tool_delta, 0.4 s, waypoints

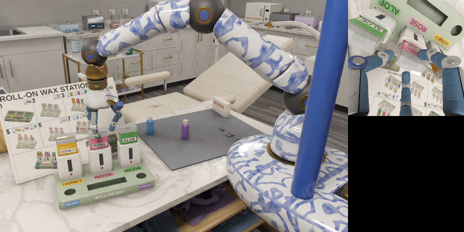R -228 440 911, -3 99 10, -92 1 -38, 48, tips 0 -32 146, 28 15 146, -28 16 147. Base. Camera 622, 0 39 92, 100 -1 0

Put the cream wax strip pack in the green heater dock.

R490485468500500504506t500497500i503502500m497501500 B500500500
